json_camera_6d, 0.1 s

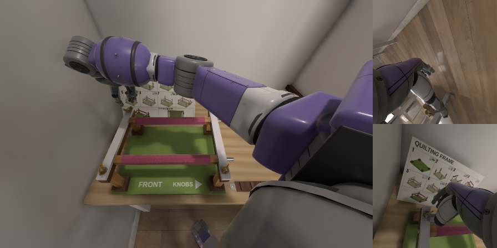R -255 -94 531, -7 76 64, 40 -57 72, 28, tips 24 28 123, 23 74 126, 5 69 124, -10 40 66. L -11 886 355, 92 31 25, 33 -94 -4, 96, tips 15 12 123, 21 -106 124, 4 -106 125, -13 -107 122. Base. Head -40 50. Camera 1326, 0 -65 -76
{"right": {"position": [-0.255, -0.094, 0.531], "rotation": [-0.916, -0.307, 0.260, 0.396, -0.571, 0.720], "gripper": 0.028, "thumb": [0.024, 0.028, 0.123], "index": [0.023, 0.074, 0.126], "middle": [0.005, 0.069, 0.124], "ring": [-0.010, 0.040, 0.066]}, "left": {"position": [-0.011, 0.886, 0.355], "rotation": [-0.226, -0.126, 0.966, 0.333, -0.942, -0.045], "gripper": 0.096, "thumb": [0.015, 0.012, 0.123], "index": [0.021, -0.106, 0.124], "middle": [0.004, -0.106, 0.125], "ring": [-0.013, -0.107, 0.122]}, "base": [0.000, 0.000, 0.000], "head": [-0.700, 0.868]}

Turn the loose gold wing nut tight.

{"right": {"position": [-0.207, -0.113, 0.528], "rotation": [-0.960, -0.221, 0.172, 0.273, -0.609, 0.745], "gripper": 0.066, "thumb": [0.017, 0.005, 0.124], "index": [0.023, 0.090, 0.126], "middle": [0.006, 0.089, 0.125], "ring": [-0.010, 0.040, 0.066]}, "left": {"position": [-0.011, 0.886, 0.355], "rotation": [-0.225, -0.126, 0.966, 0.335, -0.941, -0.045], "gripper": 0.096, "thumb": [0.015, 0.012, 0.123], "index": [0.021, -0.106, 0.124], "middle": [0.004, -0.106, 0.125], "ring": [-0.013, -0.107, 0.122]}, "base": [0.000, 0.000, 0.000], "head": [-0.699, 0.868]}
